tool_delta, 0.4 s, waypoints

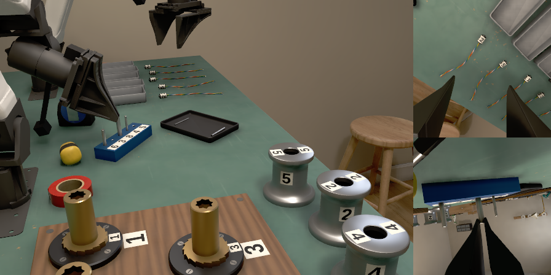R -183 269 723, 89 45 1, -2 1 100, 8. L -100 195 1038, 2 100 0, -70 1 72, 75. Camera 329, -1 40 92, 100 3 0

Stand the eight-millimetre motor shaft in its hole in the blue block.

R504500504500498499492 L500500500500500500500
